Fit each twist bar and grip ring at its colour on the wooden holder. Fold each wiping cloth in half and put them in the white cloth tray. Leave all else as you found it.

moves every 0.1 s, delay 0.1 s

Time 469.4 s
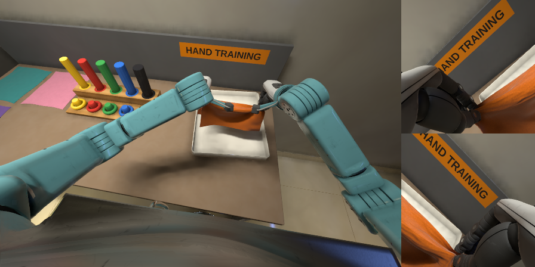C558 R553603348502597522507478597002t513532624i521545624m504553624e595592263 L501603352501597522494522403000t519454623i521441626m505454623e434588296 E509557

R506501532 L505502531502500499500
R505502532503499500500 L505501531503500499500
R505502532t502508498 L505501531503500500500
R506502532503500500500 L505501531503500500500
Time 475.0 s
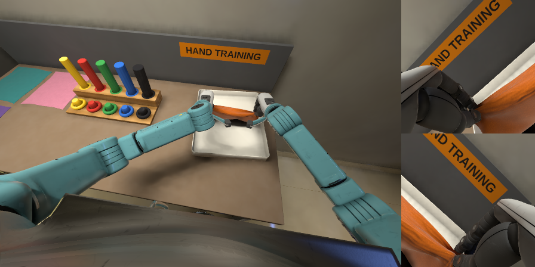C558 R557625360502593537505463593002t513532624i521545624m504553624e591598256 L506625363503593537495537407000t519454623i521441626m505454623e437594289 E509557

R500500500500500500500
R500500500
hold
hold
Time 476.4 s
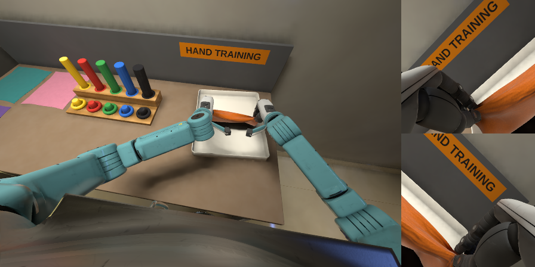C558 R557628354502592540505460591002t513532624i521545624m504553624e592600251 L505628357502592540495540409000t519454623i521441626m505454623e435597286 E509557

R499506488 L499507487
R499507488501500500500 L499507487502500500500e495504494
R499507488502500499500 L499508488502500500500
R499508488 L499507489502500500500
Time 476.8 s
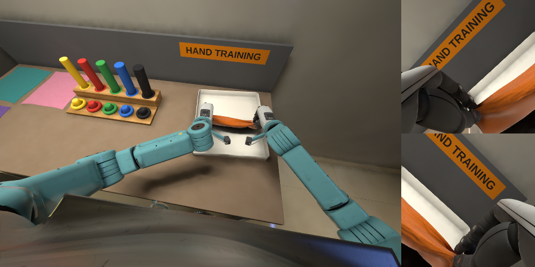C558 R556631349502591542505458591002t513532624i521545624m504553624e592602245 L505631352502590543495543410000t519454623i521441626m505454623e434599283 E509557

R499508488502500500500 L499508488502500500500
R500509488502500500500 L499509488
R500509489e501502488 L499509489502500500500
R499509490502500500500e501502489 L499509490
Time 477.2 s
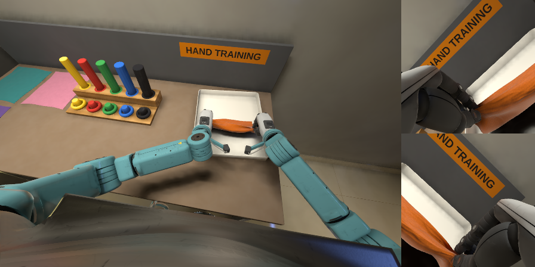C558 R556634344502589545505455589002t513532624i521545624m504553624e592604239 L505634347502589545495545411000t519454623i521441626m505454623e433601279 E509557

R499510489 L499509490502500500500
R499510489502500500500 L499509490
R499509490 L499510489502500500500
R499510490502500500500 L499510490
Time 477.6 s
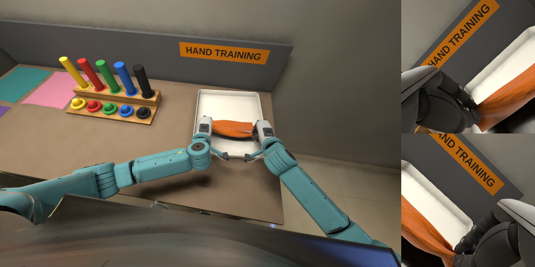C558 R556638340502588547505453588002t513532624i521545624m504553624e592605233 L504638343502588547495547412000t519454623i521441626m505454623e432603276 E509557

R499510489 L499510490502500500500
R499509489501500499500 L499509490
R499509490501500500500 L499509489501500499500
R500509490501500500500 L499509489
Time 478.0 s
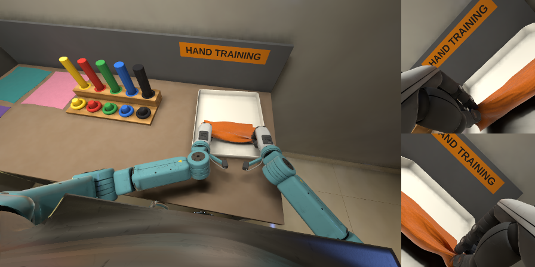C558 R555642335503587549505451587002t513532624i521545624m504553624e590606228 L504642338502587549495549413000t519454623i521441626m505454623e431605272 E509557

R500508489 L499508489501500500500e499501496
R499507489 L499507490
R499506491 L499506491
R500505493 L499506493
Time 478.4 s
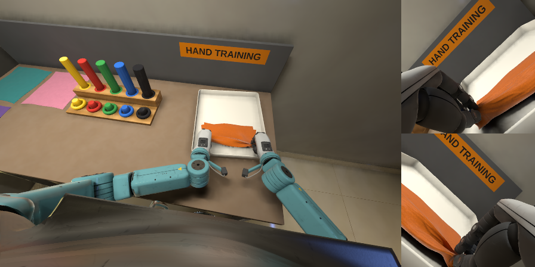C558 R555645331503587549505451587002t513532624i521545624m504553624e589607223 L504645334503586550495550414000t519454623i521441626m505454623e431606270 E509557

R500503495 L500504495
hold
hold
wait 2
R500501500501500500500t502507498i500499499m500501500 Lt497498499i500509497m499497502
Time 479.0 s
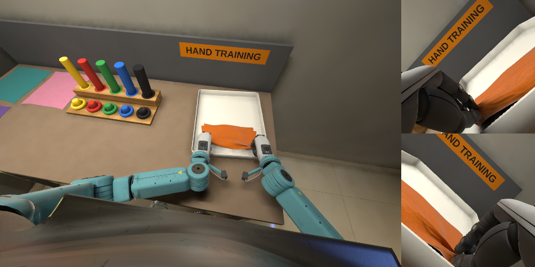C558 R555646329502587549505450587002t513532624i521545624m504553624e588607221 L504647332502586550495550414000t519454623i521441626m505454623e431606268 E509557

Rt502502500i501510503m500507501 Lt497507500i500502498m499489502
Rt502496500i500517502m500512501 Lt496516502i500495499m500487502
Rt502494501i500520503m500513501 Lt496519502i500492499m500483502
Ri500516500 Lt498515501i500491500m500486501
